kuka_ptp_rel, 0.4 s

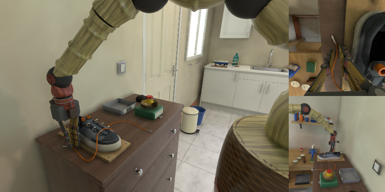R joints 8 49 26 58 0 48 -170, 755 -96 34, -2 0 -100, -31 -95 0, 15. Torso joints 417. Base. Camera 354 389 440, 18 -92 -33, -98 -20 1

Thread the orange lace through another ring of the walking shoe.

PTP_REL {A1 -0.05, A2 1.27, A3 0.30, A4 -0.58, A5 0.17, A6 -1.26, A7 -0.38}
